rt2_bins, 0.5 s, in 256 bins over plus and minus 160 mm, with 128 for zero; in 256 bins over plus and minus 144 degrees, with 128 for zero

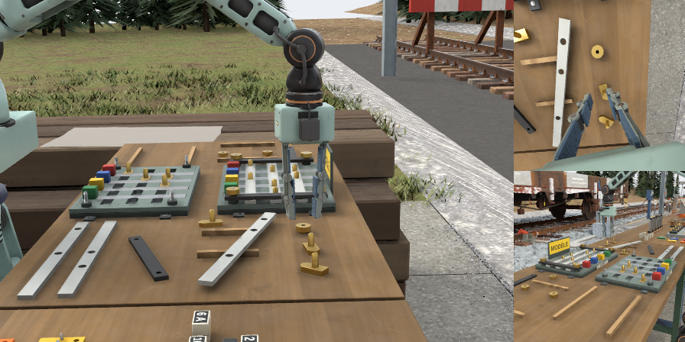R 645 -117 83, -1 -1 -100, 99 14 -1, 34. Base. Camera 544 -1312 439, 2 97 -24, 100 -2 -2

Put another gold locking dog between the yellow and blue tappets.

0 133 121 120 128 128 129 192 128 128 128
